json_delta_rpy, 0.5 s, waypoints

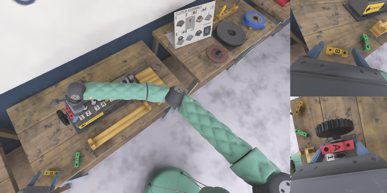R 891 256 132, -1 49 -87, 100 1 -1, 83. L 692 509 50, 63 -51 -59, -62 -78 0, 90. Base. Camera 481 118 983, 28 -30 -91, -59 -80 8

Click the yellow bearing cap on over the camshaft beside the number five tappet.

{"right": {"position": {"x": 0.0, "y": 0.1, "z": -0.6}}, "left": {"position": {"x": 0.1, "y": -1.8, "z": -35.2}}}
